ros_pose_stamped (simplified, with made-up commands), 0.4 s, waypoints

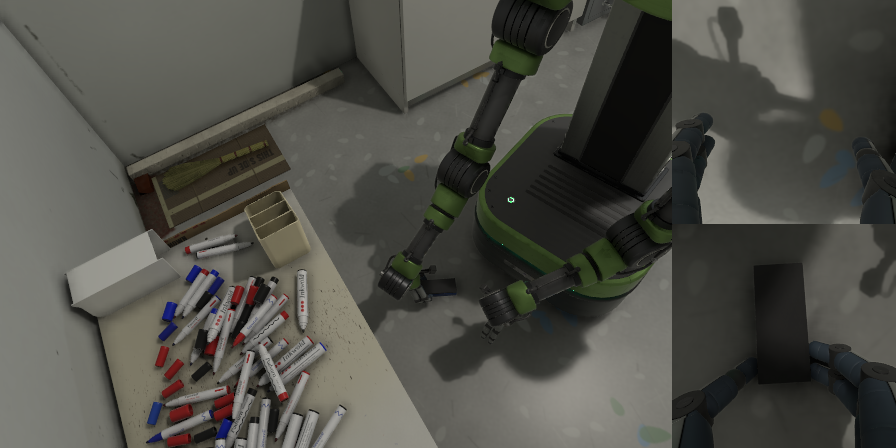R 434 -211 26, -27 28 -92, 69 73 2, 44, tips 0 -31 145, 12 30 147, -12 30 146. L 377 28 66, 0 0 -100, -100 0 0, 126, tips 0 75 145, 12 -74 147, -12 -74 147. Camera 917 184 1478, -28 -45 -85, -69 71 -15
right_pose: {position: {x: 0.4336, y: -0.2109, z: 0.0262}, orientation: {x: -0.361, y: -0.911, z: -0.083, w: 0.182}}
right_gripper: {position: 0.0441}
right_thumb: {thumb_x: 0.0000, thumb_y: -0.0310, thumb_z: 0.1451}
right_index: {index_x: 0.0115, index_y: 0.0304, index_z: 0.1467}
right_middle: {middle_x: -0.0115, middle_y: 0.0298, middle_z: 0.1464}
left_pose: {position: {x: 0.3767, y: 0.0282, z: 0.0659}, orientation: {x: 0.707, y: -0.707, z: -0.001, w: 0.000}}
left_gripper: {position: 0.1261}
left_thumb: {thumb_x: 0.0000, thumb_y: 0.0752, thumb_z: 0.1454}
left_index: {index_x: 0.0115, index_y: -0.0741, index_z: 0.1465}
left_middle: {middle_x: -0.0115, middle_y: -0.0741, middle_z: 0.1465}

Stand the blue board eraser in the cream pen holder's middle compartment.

right_pose: {position: {x: 0.4347, y: -0.2123, z: 0.0528}, orientation: {x: -0.358, y: -0.913, z: -0.085, w: 0.179}}
right_gripper: {position: 0.0291}
right_thumb: {thumb_x: 0.0000, thumb_y: -0.0195, thumb_z: 0.1425}
right_index: {index_x: 0.0115, index_y: 0.0222, index_z: 0.1448}
right_middle: {middle_x: -0.0115, middle_y: 0.0209, middle_z: 0.1444}
left_pose: {position: {x: 0.3768, y: 0.0281, z: 0.0658}, orientation: {x: 0.707, y: -0.707, z: -0.001, w: 0.000}}
